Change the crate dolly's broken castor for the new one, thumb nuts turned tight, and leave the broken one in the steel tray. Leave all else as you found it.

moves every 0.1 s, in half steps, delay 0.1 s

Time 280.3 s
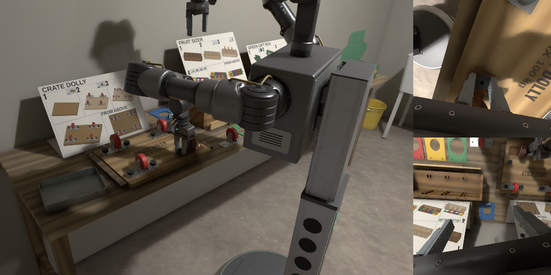C528 R492574624500600500447500415110e549515598 L478679544500600501414500551024e451584496

L499500498499364498500e499498498
L499500498499374498500
L501500497500410500500
L501500497500450500510
L501500497499482498507
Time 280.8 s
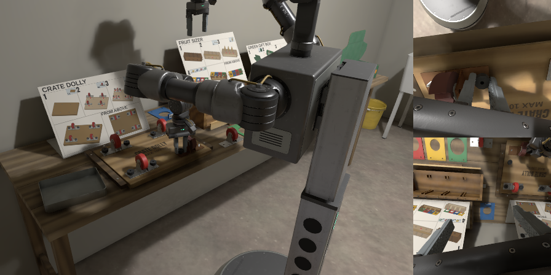C528 R492574624500600500447500415110e549515598 L478679544500600501408500460024e451585495

hold
hold
L501500502500510500500
L501500502500550500500
L500500500500596500500
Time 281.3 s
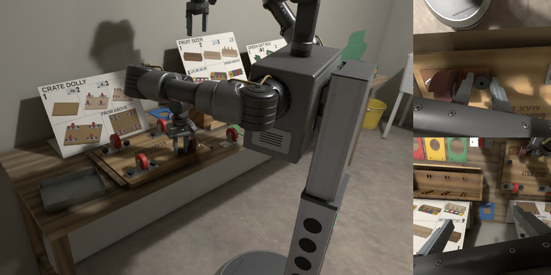C528 R492574624500600500447500415110e549515598 L478679544501600500409501459031e451586495

L500498500500628500500e506470510
L502498499500636500500
L500498500501636502500
L500500500500636500500e506472508
L500500500500636500500
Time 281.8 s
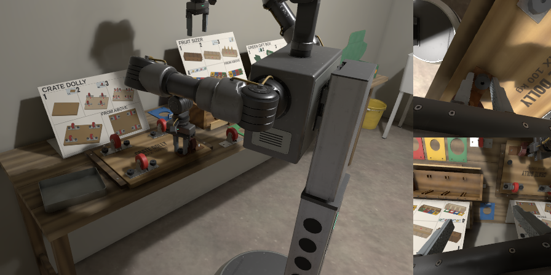C528 R492574624500600500447500415110e549515598 L478679544500600500418500558031e452581497

L500500500500636500500e509468511
L500500500500638500500
L500498500500636500500
L502500499500638500500e514466514
L499500498500636500500
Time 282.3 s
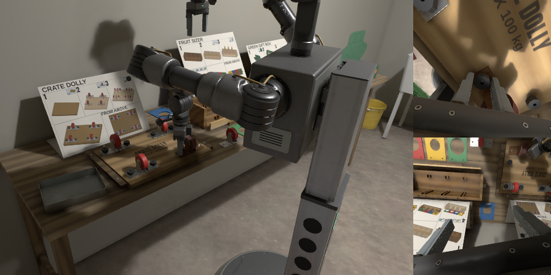C528 R492574624500600500447500415110e549515598 L478679544500600500516500599031e454574500

L499498498500636500500
L500498500499634498500
L500500500499636498500e507486506
L500500500502636499500e503496503
L500500500502636499500e496502495
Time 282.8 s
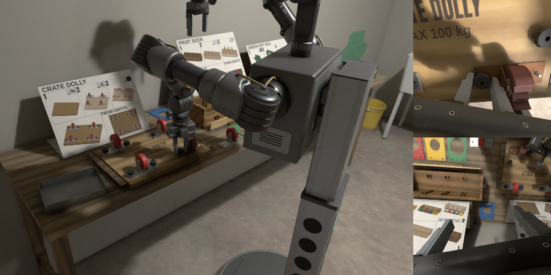C528 R492574624500600500447500415110e549515598 L478679544500600499596500528031e458568503

L500500500500636500500e500498500
L500500500500636500500e497504497
L500500500500636500500
L500500500500636500500e496500495
L500498500500636500500e500498500
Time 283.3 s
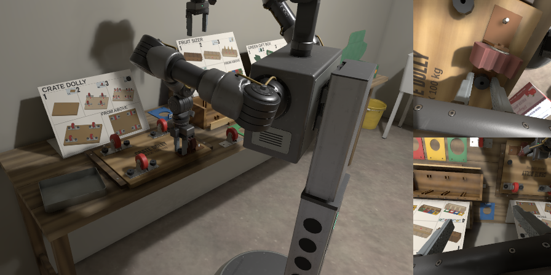C528 R492574624500600500447500415110e549515598 L478679544500600500567500426031e457568503

L502500499500636500500e497504497
L500500500500628500489
L500500500500586500500
hold
L500500500500508500500
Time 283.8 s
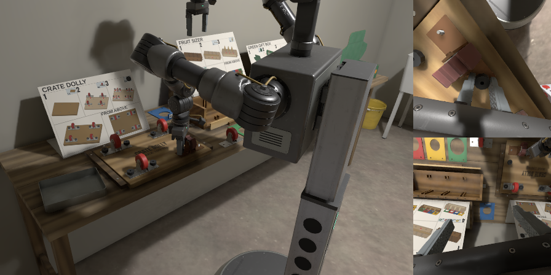C528 R492574624500600500447500415110e549515598 L478679544500600500480500402026e458567503

hold
L500498500500500500494
hold
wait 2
L502498499500450500500
L502498499500402500500
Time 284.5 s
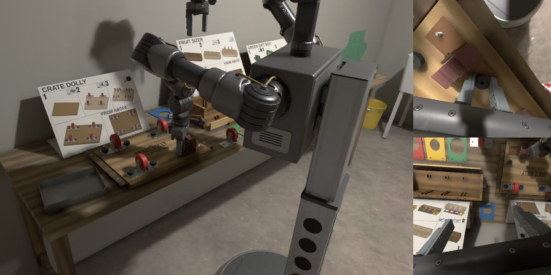C528 R492574624500600500447500415110e549515598 L478679544500600500480500402025e458566503

L502498499500368500500
L502498499500366500500
L502498499500364500500
L502498499500366500500
L502498499500366500500
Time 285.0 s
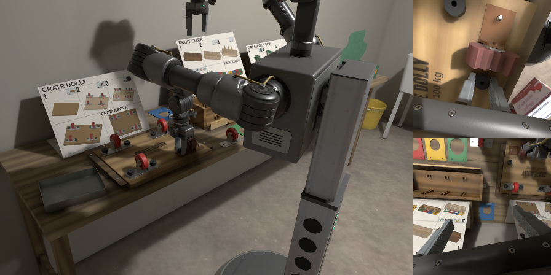C528 R491574624500600500447500415110e549515598 L478679544500600500575500434025e455573500

L500498500500364500500e492524490
L500498500500364500500
L500498500500366500500
L500498500500366500500
L500498500500366500500
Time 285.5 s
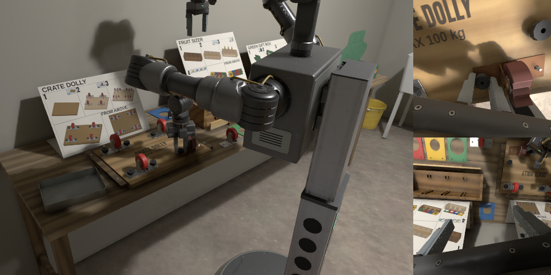C528 R492574624500600500447500415110e549515598 L478679544500600499588500548025e452581497

L500498500500366500500e493526492
L500498500500366500500e498506494
L500498500500366500500e499496498
L500498500500364500500
L500498500500364500500e499496498
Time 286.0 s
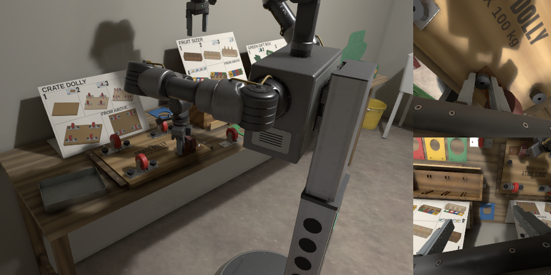C528 R492574624500600500447500415110e549515598 L478679544501600500497500600025e451584496

L500498500500364500500
L500498500498364501500e502490506
L500498500498366501500e503496503
L500498500498366501500e502498504
L500498500500366500500e498496501
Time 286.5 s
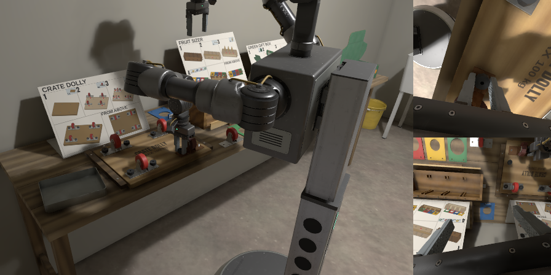C528 R492574624500600500447500415110e549515598 L478678544500600500414500551025e451584496

L499498498500366500500
L499498498500372500500e497510497
L499498498500408500500
L500498500500450500510
L500498500500482500506
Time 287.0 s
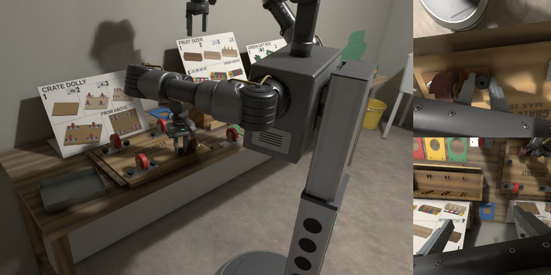C528 R492574624500600500447500415110e549515598 L478678544500600500408500460025e451586495

hold
hold
L502500499500510500500
L502500499500550500500
L502500499500598500500e503480507
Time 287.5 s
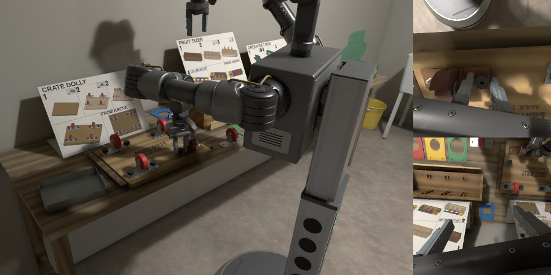C528 R492574624500600500447500415110e549515598 L478678544500600500409500459031e451586495

L500500500500628500500
L500500500500634500500e506468510
L500500500500634500500
L500500500500636500500
L502500499500636500500e509472511
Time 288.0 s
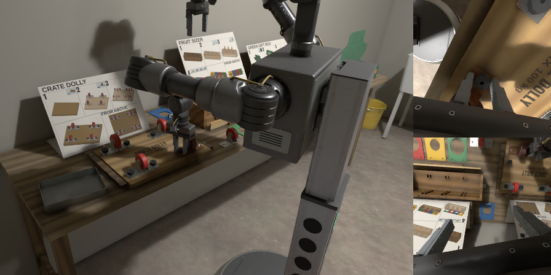C528 R492574624500600500447500415110e549515598 L478678544500600500418500558031e452580497

L500498500500636500500
L500498500500636500500
L499500498500636500500e511470511
L499500498500636500500
L500500500502638499500
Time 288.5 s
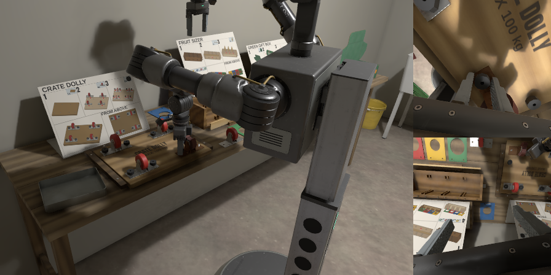C528 R492574624500600500447500415110e549515598 L478679544500600500516500599031e454574500

L500498500499638498500e513468512
L502498499500636500500
L500498500500634500500e507484506
L500500500500636500500
L500500500500636500500e497504497
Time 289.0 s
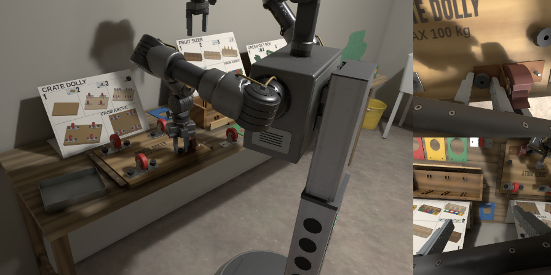C528 R492574624500600500447500415110e549515598 L478678544500600500596500528031e457567503

L500500500500636500500
L502500499499636498500e497504497
L500500500500636500500
L500500500500636500500e496504495
L500500500500638500500
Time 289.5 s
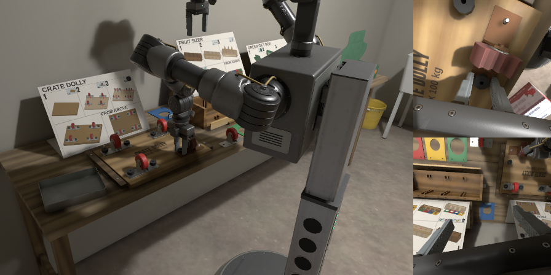C528 R492574624500600500447500415110e549515598 L478678544500600500567500426031e457567503

L500500500499636498500e497506497
L500498500500628500489
L500500500500586500500
L500500500500538500500
hold
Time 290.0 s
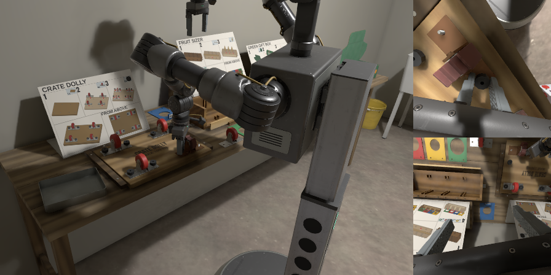C528 R492574624500600500447500415110e549515598 L478678544500600500481500402026e458566503

hold
L500500500500500500494
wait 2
L500500500500450500500
L500500500500400500500
L500500500500366500500
L500500500500366500500
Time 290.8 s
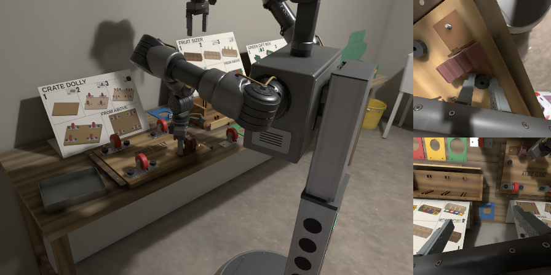C528 R492574624500600500447500415110e549515598 L478678544500600500509500400026e457568502

L500500500500364500500
L500498500500364500500
L500498500500362500500
L500498500500364500500e492524490
L500498500500364500500
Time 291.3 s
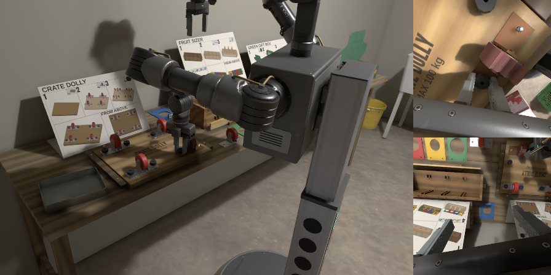C528 R492574624500600500447500415110e549515598 L478678544500600500593500464026e453576499

L502498499500364500500
L500498500500364500500
L500498500500366500500
L500498500500364500500e494522492
L500498500500362500500e499498498
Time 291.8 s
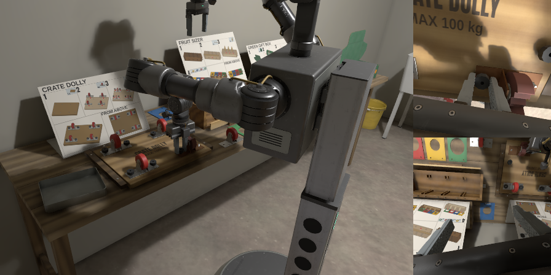C528 R491574624500600500447500415110e549515598 L478678544500600500574500567026e451583496

L500498500500362500500
L500496500500364500500e499494498
L500496500500364500500e499498498
L500496500500364500500
L500496500500362500500e498496501
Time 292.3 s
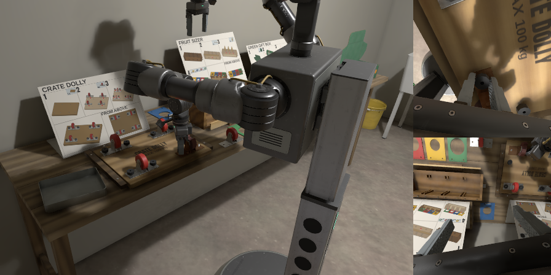C528 R491574624500600500447500415110e549515598 L478678544501600500471500596026e451584496

Re501498497 L500496500500364500500
L502496499498364501500e500486506
L502500499500364500500e501494502
L500498500500364500500
L499500498500372500500
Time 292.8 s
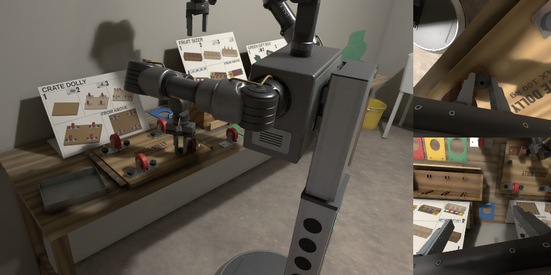C528 R492574624500600500447500415110e549515598 L478677544500600500401500516026e451583496

L499500498499414498500
L500500500
L502500499500492500500
hold
hold
